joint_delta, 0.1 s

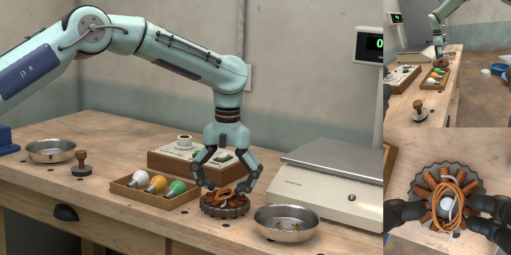R joints -3 55 -45 61 -3 77 16, 701 -469 53, 0 0 -100, 36 -93 0, 49, tips 0 -37 160, 15 35 161, -15 35 161. L joints 24 25 1 121 41 91 -88, 515 138 248, 19 -98 -7, -98 -19 -3, 152, tips 0 92 177, 15 -91 178, -15 -91 178. Torso joints 530. Camera -505 -1261 624, 77 57 -28, 60 -80 1

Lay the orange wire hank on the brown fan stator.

R460460474562523448506514t500492513i500508513m500508513 L500499500501500500500500
